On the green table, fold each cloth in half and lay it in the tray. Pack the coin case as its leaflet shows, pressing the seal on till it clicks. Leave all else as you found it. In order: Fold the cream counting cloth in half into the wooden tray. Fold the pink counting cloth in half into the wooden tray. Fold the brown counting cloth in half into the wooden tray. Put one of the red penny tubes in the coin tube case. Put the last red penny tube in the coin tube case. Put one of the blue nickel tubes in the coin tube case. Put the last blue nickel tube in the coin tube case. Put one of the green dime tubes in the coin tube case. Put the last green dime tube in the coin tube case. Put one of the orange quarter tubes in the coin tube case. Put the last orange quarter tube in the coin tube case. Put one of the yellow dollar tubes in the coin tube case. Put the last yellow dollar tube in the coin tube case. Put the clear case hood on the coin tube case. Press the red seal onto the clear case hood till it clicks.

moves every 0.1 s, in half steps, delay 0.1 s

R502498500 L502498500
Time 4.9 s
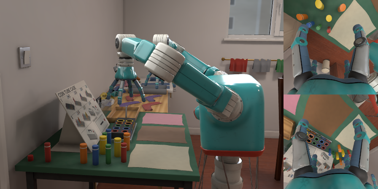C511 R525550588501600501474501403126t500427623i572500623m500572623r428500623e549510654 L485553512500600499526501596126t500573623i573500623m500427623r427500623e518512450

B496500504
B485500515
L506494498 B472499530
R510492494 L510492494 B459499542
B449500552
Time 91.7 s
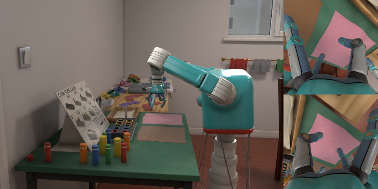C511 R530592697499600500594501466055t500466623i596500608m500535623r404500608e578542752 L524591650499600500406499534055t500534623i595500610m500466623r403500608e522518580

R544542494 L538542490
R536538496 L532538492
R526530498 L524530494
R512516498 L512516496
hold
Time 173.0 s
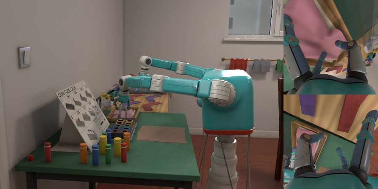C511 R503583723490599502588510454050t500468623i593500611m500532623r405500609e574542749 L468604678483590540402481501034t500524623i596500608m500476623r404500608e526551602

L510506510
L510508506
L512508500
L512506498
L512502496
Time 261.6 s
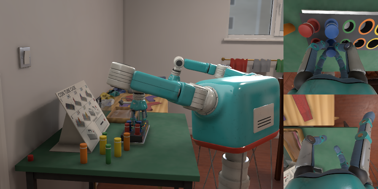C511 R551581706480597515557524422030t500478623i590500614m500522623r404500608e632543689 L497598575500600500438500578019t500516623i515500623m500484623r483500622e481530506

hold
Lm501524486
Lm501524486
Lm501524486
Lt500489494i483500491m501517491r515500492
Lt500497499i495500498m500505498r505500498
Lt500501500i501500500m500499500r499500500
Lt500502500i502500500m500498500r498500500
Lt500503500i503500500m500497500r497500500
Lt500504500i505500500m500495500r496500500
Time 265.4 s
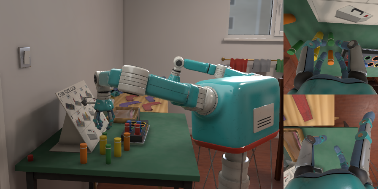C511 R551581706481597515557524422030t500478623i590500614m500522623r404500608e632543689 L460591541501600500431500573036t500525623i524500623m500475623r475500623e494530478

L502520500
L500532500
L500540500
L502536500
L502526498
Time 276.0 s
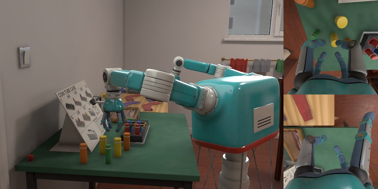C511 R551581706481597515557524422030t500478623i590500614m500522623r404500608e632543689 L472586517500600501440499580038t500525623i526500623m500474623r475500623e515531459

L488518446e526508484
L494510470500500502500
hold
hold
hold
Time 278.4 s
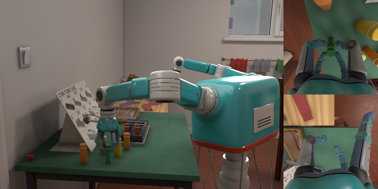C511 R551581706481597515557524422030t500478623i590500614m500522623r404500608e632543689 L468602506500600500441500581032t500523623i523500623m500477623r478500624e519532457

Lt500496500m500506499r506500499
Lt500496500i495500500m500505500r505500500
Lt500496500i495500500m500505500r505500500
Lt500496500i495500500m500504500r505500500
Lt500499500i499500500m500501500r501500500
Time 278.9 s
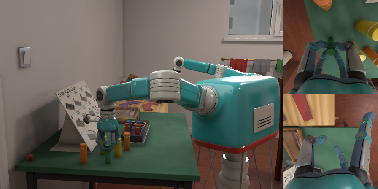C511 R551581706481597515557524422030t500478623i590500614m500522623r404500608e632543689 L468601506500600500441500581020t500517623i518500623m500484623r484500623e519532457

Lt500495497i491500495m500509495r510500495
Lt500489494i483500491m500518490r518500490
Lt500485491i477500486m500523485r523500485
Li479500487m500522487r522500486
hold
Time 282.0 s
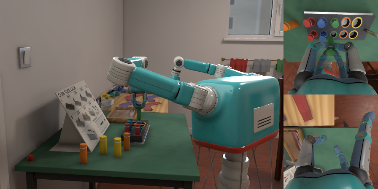C511 R551581706481597515557524422030t500478623i590500614m500522623r404500608e632543689 L498579584500600500437500578016t500515622i516500622m500486622r486500623e481526513

L504552506502500500500
L502528498
hold
hold
hold
hold
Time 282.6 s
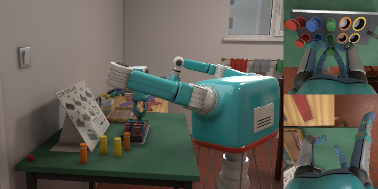C511 R551581706481597515557524422030t500478623i590500614m500522623r404500608e632543689 L499589586501600500437500578016t500515622i516500622m500486622r486500623e479530517

hold
hold
L500496496
hold
L502496498
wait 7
L502498498
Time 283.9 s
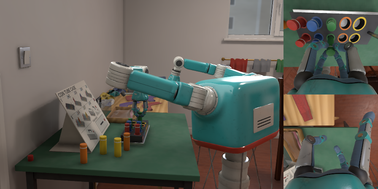C511 R551581706481597515557524422030t500478623i590500614m500522623r404500608e632543689 L499589586501600501437500578016t500515622i516500622m500486622r486500623e479530516

L500502500
L500504500
L502504498
L502504498
L500502498
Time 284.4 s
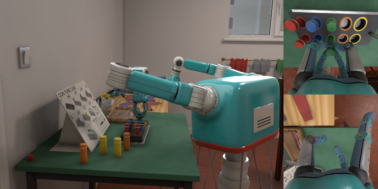C511 R551581706481597515557524422030t500478623i590500614m500522623r404500608e632543689 L499590586501600500437500578016t500515622i516500622m500486622r486500623e479531517

L500504500
L502506500
L502508498
L502508498
L502506498
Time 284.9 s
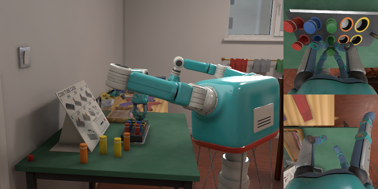C511 R551581706481597515557524422030t500478623i590500614m500522623r404500608e632543689 L499592586501600500437500578016t500515622i516500622m500486622r486500623e479532517

L502506500
L500508500
L500508498
L502508498
L502508498
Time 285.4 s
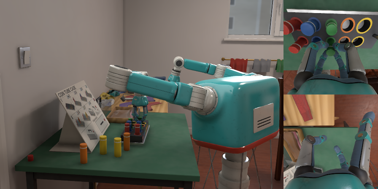C511 R551581706481597515557524422030t500478623i590500614m500522623r404500608e632543689 L499596586501600500437500578016t500515622i516500622m500486622r486500623e478533517

L500508498
L500508498
L502508500e500498504
L502508500
L500496498
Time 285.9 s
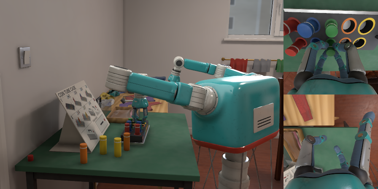C511 R551581706480597515557524422030t500478623i590500614m500522623r404500608e632543689 L499598586500600501437500578016t500515622i516500622m500486622r486500623e478534518

hold
hold
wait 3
Lt500492496i487500493m500513493r514500492
Lt500499499i498500499m500502499r503500499
Lt500501500i501500500m500499500r499500500
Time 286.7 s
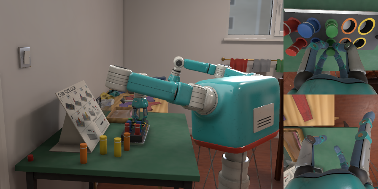C511 R551581706481597515557524422030t500478623i590500614m500522623r404500608e632543689 L499598586500600500437500578017t500516622i516500622m500485622r486500623e478533517

Lt500502500i502500500m500498500r498500500
Lt500503500i503500500m500497500r497500500
Lt500505500i505500500m500494500r493500500
Lt500505500i505500500m500494500r492500500
Lt500504501m500495500r494500500
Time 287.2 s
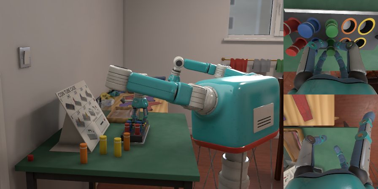C511 R551581706481597515557524422030t500478623i590500614m500522623r404500608e632543689 L499598586500600500437500578026t500520622i520500623m500481623r481500623e478533517

Lr497500500
hold
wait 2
L502476498t500505500i506500500m500494500r495500500
L502454496
L496442482500502502500
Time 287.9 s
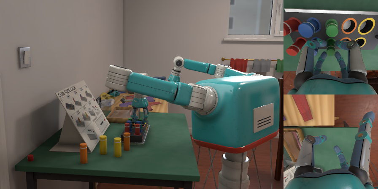C511 R551581706481597515557524422030t500478623i590500614m500522623r404500608e632543689 L499596586501600500437500578035t500524623i524500623m500476623r476500623e478533517

L490446462498504502500
L483458436500506500500
L479474418500506500500
L473488412500506500500
L471496414500506500500
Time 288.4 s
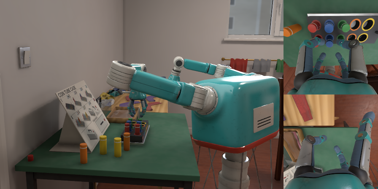C511 R551581706481597515557524422030t500478623i590500614m500522623r404500608e632543689 L495585574500600500440500580044t500528623i529500623m500471623r472500623e482528502

L469498416500506500500
L471500418500506500500
L475508420500506500500
L479520426498506500500
L483526438498506500500
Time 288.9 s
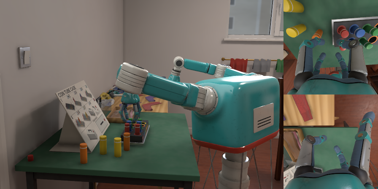C511 R551581706481597515557524422030t500478623i590500614m500522623r404500608e632543689 L488585551500600501445499583044t500528623i529500623m500471623r472500623e494528479

L488524456500504502500
L494514476
L500504492500502500500
hold
hold
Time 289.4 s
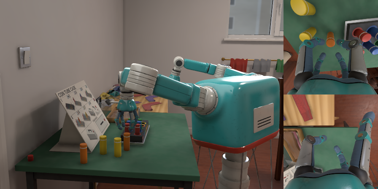C511 R551581706481597515557524422030t500478623i590500614m500522623r404500608e632543689 L485591541500600500448500585044t500528623i529500623m500471623r472500623e501528471

hold
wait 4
L500508498
L498520496
L500534496
L500540498
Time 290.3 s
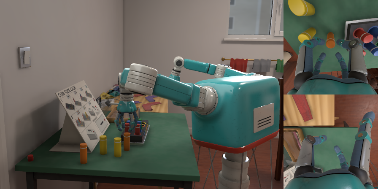C511 R551581706481597515557524422030t500478623i590500614m500522623r404500608e632543689 L485593541500600500448500586044t500528623i529500623m500471623r472500623e501528472

L500536500
L500526500
L502514498
hold
hold
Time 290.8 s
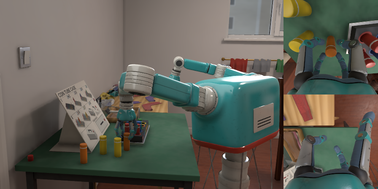C511 R551581706481597515557524422030t500478623i590500614m500522623r404500608e632543689 L484601541500600500448500586044t500528623i529500623m500471623r472500623e499529473

hold
Lt500495500i496500500m500504500r505500500
hold
Lt500495500m500504500r505500500
Lt500495500i496500500m500504500r505500500
Lt500495500i496500500m500504500r505500500
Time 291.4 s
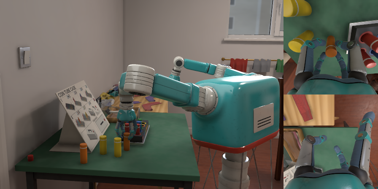C511 R551581706481597515557524422030t500478623i590500614m500522623r404500608e632543689 L485602541500600500448500586035t500523623i525500623m500475623r476500623e499529473

Lt500495500i496500500m500504500r505500500
Lt500495500i496500500m500504500r505500500
Lt500501500i496500500m500504500r503500500
Li496500500m500504500r500500499
Lt500501499i496500500m500499500
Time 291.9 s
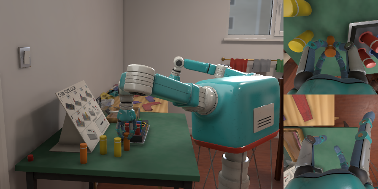C511 R551581706481597515557524422030t500478623i590500614m500522623r404500608e632543689 L485602541500600500448500586026t500519624i520500623m500480623r481500624e499529473

Lt500498500i499500500m500501500r503500499
Lt500491497i491500496m500510496r512500496
Lt500487495i485500492m500517492r519500492
Lt500488494i484500492r518500491
Lr518500491
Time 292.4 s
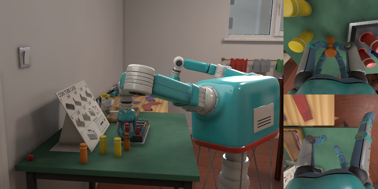C511 R551581706481597515557524422030t500478623i590500614m500522623r404500608e632543689 L485602541500600500448500586023t500518623i518500622m500482623r482500623e499529473

Lm500516492
Li484500492r518500491
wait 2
L500474500
L500450500
L502426502500498500500
L502410508500496500500t500488494m501517491r519500490
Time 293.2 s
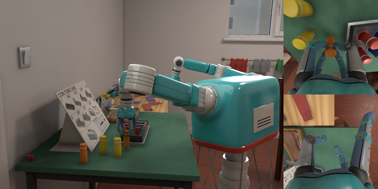C511 R551581706481597515557524422030t500478623i590500614m500522623r404500608e632543689 L484597541500600500448500586022t500517623i518500622m500482623r482500623e500528472

L502410520500496500500t500486493i481500490m501519490r522500488
L502420534500496500500t500485492i480500489m501521489r523500487
L504438554500496500500
L505454574500496500500m501521489
L505470588500496500500e445498584
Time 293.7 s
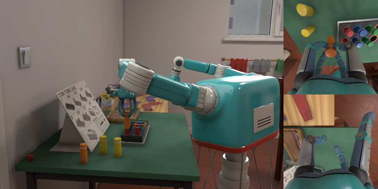C511 R551581706481597515557524422030t500478623i590500614m500522623r404500608e632543689 L485576549500600500445500584022t500517623i518500622m500482622r482500623e496527477

L505482594500496500500e451494592
L507490594500496500500
L507496590500496500500
L507498590500494500500
L507498590
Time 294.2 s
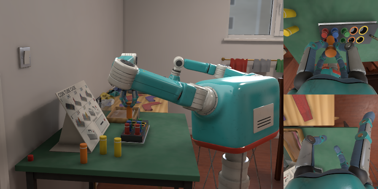C511 R551581706481597515557524422030t500478623i590500614m500522623r404500608e632543689 L486573574500600500442501581022t500517623i518500622m500482622r482500623e483527502

L509504590502496502500
L509516586502496502500
L507540566500494500500m501520489
L502560540m501520489
L500560518502498500500m501520489
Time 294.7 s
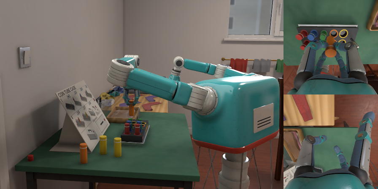C511 R551581707481597515557524422030t500478623i590500614m500522623r404500608e632543689 L487578597500600499438500578022t500517623i518500622m500482622r482500623e479529525

L502548504m501520489
L502524498m501520489
L502504496m502520489r523500486
Lm502520489
Lm502520489
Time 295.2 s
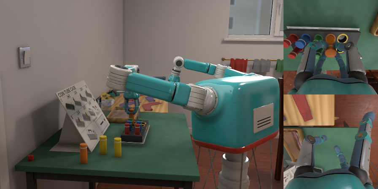C511 R551581706481597515557524422030t500478623i590500614m500522623r404500608e632543689 L487589599500600500437500578022t500517623i518500622m500482622r482500623e478534528

Lm502520489r523500487
Lm502520489
Lm502520489
Lm502520489
Lm502520489
Lm502520489
L502500500m502520489
L504502500m502520489
L504504500m502520489
L502502500m502520489
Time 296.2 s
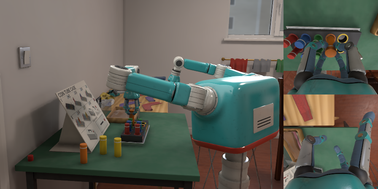C511 R551581706481597515557524422030t500478623i590500614m500522623r404500608e632543689 L488590599500600500437500578022t500517623i518500622m500482622r482500623e478534528

L500502498m502520489
L500502498m502520489
L502504498m503520489
L502506500m503520489
L502508500m503520489
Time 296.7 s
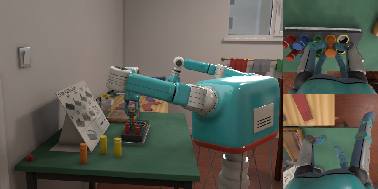C511 R551581706481597515557524422030t500478623i590500614m500522623r404500608e632543689 L488592599500600500437500578022t500517623i518500622m500482622r482500623e478535528

L502506498m503520489
L502506498m503520489
L502506498m503520489
L502508500m503520489
L500508500i481500490m503520489r524500486
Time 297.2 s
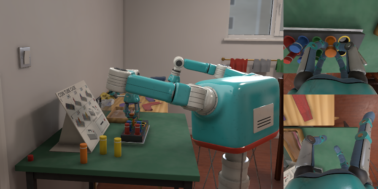C511 R551581706481597515557524422030t500478623i590500614m500522623r404500608e632543689 L488595599500600500437500578022t500517623i518500622m500482622r482500623e477536528

L500506498m503520489
L502506498t501485492m503520489
L502506498t501485492m503520489
L502508498t501485492m503520489
L502508498t501485492m503520489e500500502
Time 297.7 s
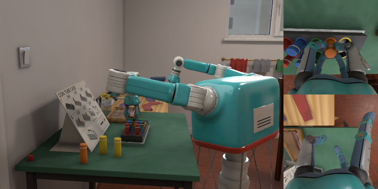C511 R551581706481597515557524422030t500478623i590500614m500522623r404500608e632543689 L488598599500600500437500578022t500517623i518500622m500482622r482500623e477538528

L502496498t501485492m503520489
Lt501485492m503520489
L500496500t501485492m504520489
Lt501485492m504520489
Lt501485492m504520489
Lt501485492m504520489
L502498498t501487493i483500492m502517491r520500489
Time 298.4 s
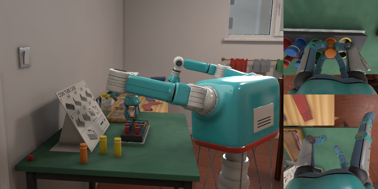C511 R551581706481597515557524422030t500478623i590500614m500522623r404500608e632543689 L488598599500600500437500578022t500517623i518500622m500482622r482500623e477537528

Lt500494497i493500497m501508497r509500496
Lt500501500i501500500m500499500r499500500
Lt500502500i502500500m500498500r498500500
Lt500503500i503500500m500497500r498500500
Lt500504500i504500500m500496500r497500500
Lt500507500i507500500m500493500r493500500
Lm500495500
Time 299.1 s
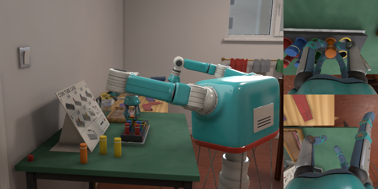C511 R551581706481597515557524422030t500478623i590500614m500522623r404500608e632543689 L488598599500600500437500578029t500521623i521500623m500478623r479500623e477537528

hold
Lr498500500
hold
hold
L500474500t500502500i502500500m500498500r498500500
L500452498
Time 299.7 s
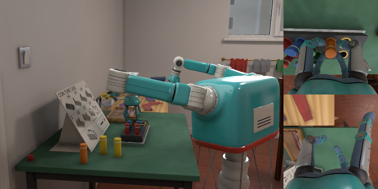C511 R551581706481597515557524422030t500478623i590500614m500522623r404500608e632543689 L488598599500600500437500578040t500527623i527500623m500474623r473500623e477537528

L498444486500498500500
L494448468
L485458438
L477468414500498500500
L475482406
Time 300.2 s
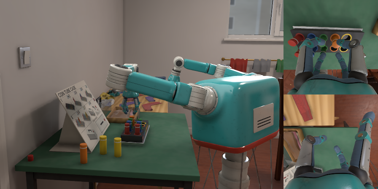C511 R551581706481597515557524422030t500478623i590500614m500522623r404500608e632543689 L486587595500600500437500577043t500529623i528500623m500472623r471500623e478532520

L475490412500498500500
L475496418
L471498418500498500500
L469498418
L469496418500498500500
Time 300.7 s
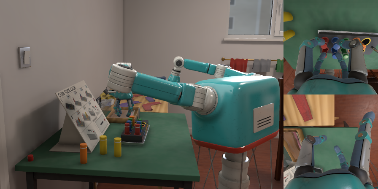C511 R551581706481597515557524422030t500478623i590500614m500522623r404500608e632543689 L479584569500600500435500576043t500529623i529500623m500472623r471500623e484531497

L467496420498496500500
L465498420
L463498420500498500500
L461498420
L461498422500498500500
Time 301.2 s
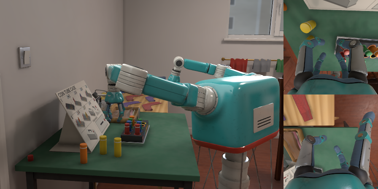C511 R551581706481597515557524422030t500478623i590500614m500522623r404500608e632543689 L469584547500600500433500575043t500529623i529500623m500472623r471500623e494529479

L461498422
L461498424500496502500e532500468
L459500426
L457504428
L453512430498498500500
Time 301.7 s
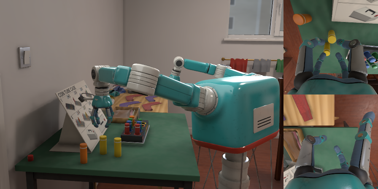C511 R551581706481597515557524422030t500478623i590500614m500522623r404500608e632543689 L458584527500600501432500573043t500529623i529500623m500472623r471500623e503528470

L451518432
L451524436500498500500
L458520446
L468514460500498502500
L484506480
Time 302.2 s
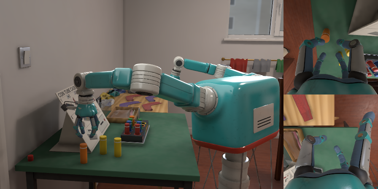C511 R551581706481597515557524422030t500478623i590500614m500522623r404500608e632543689 L447589510501600500431500572043t500529623i529500623m500472623r471500623e505528468

L496502494
hold
hold
hold
hold
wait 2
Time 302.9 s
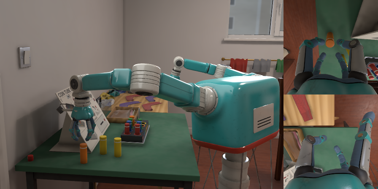C511 R551581706481597515557524422030t500478623i590500614m500522623r404500608e632543689 L444591507500600500430500572043t500529623i529500623m500472623r471500623e504528468

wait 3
L502504496
L502512496
L502522496
L502528496500500498500
L502530496
L502530498
